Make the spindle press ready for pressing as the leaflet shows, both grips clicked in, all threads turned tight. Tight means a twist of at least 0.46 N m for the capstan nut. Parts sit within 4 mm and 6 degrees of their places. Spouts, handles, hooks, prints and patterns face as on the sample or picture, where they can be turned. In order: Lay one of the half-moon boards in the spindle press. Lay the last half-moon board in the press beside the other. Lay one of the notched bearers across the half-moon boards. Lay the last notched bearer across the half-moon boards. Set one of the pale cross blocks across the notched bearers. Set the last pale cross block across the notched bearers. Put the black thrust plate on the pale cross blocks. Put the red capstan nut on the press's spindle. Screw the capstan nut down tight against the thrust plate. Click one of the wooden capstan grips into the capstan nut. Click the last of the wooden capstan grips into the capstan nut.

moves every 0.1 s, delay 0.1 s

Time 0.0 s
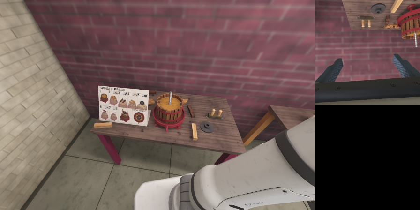C543 R619611307503544590400504502110e555516265

hold
B501500502
B504500508
B509500516
B514500528
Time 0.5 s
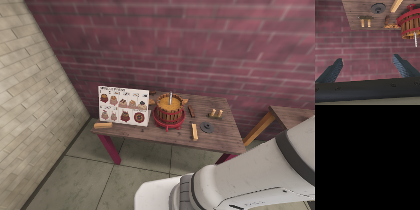C543 R619611307503544590400504502110e555516264

R499500502 B518500538
R500500501 B522500549
B526500559
R499500501 B531501570
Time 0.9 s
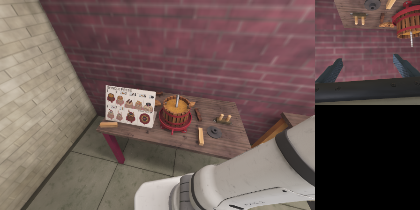C543 R619611308503544590400504502110e555516263

R499500501 B535501580
B538501591
B540501601
R500500501 B542502610
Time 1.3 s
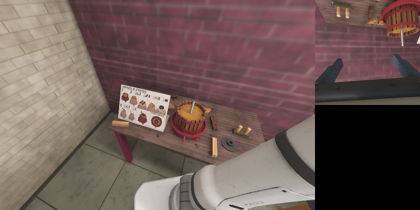C543 R618611308503544590400504502110e555516265

R499500501500499500500 B545503618
B546504624
R500500500 B548504631
B550507637
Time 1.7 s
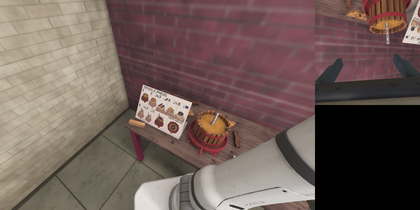C543 R618612308502544590400503501110e555516262

B551507637
B549504631
B551508631
B553512626
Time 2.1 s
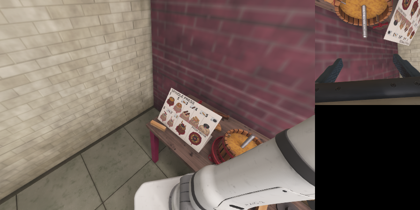C543 R618611308502544590400503501110e556516261

B549504611
B547505612
B548510605
B544505595
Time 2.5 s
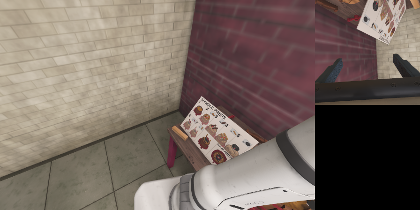C543 R619611307503545589400505501110e558516260

B540503591
B538507586
R493498503 B533506577
B528503568
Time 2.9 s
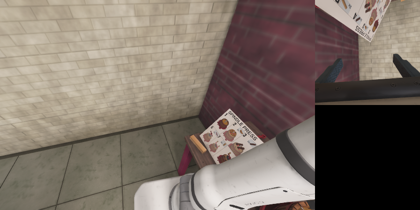C543 R619611307503545589400504501110e556516262

B525505560
B522506546
R496499501 B517504537
R505501496 B513504529
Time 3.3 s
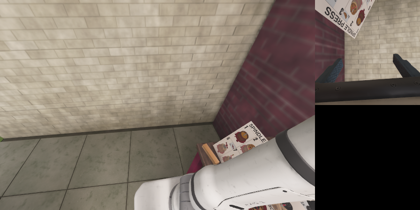C543 R618612308502544590400503501110e554516264

R501500499500501500500 B508505519
hold
R502500497
hold
